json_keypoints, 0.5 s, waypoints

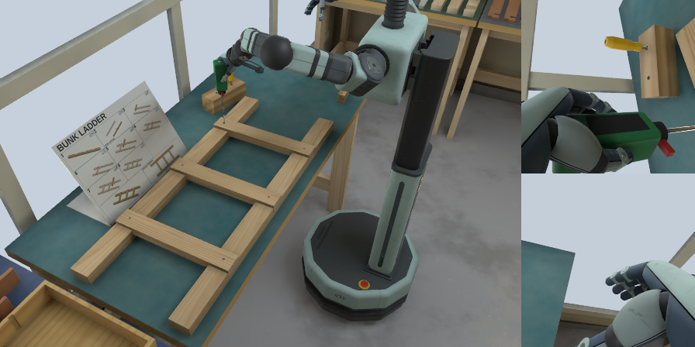R 504 -481 236, 19 42 -89, 91 -42 0, 78, tips 12 -6 104, 18 84 105, 3 84 106, -10 85 103. L 572 194 252, 39 24 -89, -60 80 -5, 36, tips 11 -20 105, 21 -68 106, 3 -68 107, -12 -93 101. Base. Camera -225 1417 1102, 35 -66 -67, -89 -46 0
{"right": {"points": [481.0, -531.0, 342.3, 459.9, -460.1, 235.9, 548.7, -501.3, 235.9], "thumb": [12.3, -5.9, 104.4], "index": [18.1, 84.4, 105.2], "middle": [3.0, 84.5, 105.7], "ring": [-10.5, 84.9, 102.6]}, "left": {"points": [524.4, 165.5, 358.9, 554.9, 216.2, 250.8, 588.5, 171.7, 253.9], "thumb": [10.8, -20.0, 104.9], "index": [21.0, -68.4, 106.1], "middle": [3.2, -68.4, 106.8], "ring": [-11.6, -93.1, 100.7]}, "base": [0.0, 0.0, 0.000]}

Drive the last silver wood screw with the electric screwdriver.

{"right": {"points": [480.2, -531.6, 342.5, 459.1, -460.7, 236.1, 547.8, -501.9, 236.0], "thumb": [12.3, -6.7, 104.4], "index": [18.1, 84.5, 105.2], "ring": [-10.5, 84.7, 102.6]}, "left": {"points": [524.6, 165.4, 353.1, 559.5, 210.1, 245.4, 584.3, 177.8, 247.8], "thumb": [14.9, -57.9, 88.0], "index": [19.1, -50.1, 103.1], "middle": [4.1, -55.3, 103.5], "ring": [-11.4, -92.5, 101.0]}, "base": [-0.2, 0.0, 0.000]}
